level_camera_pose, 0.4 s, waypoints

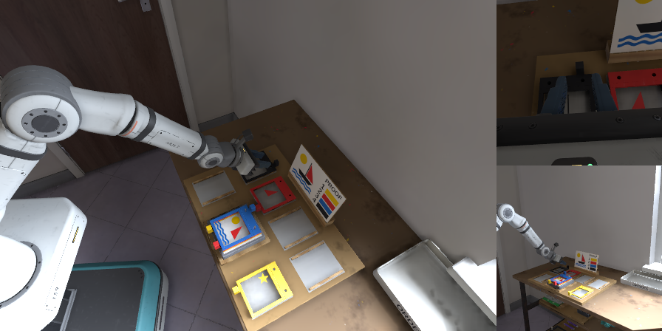R 46 703 537, 70 62 35, 45 0 -89, 33. Base. Camera 1548, 0 81 59, 100 0 0
R512676384570562535545500411033 B500500500

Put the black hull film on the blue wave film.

R523685390570562536545501411033
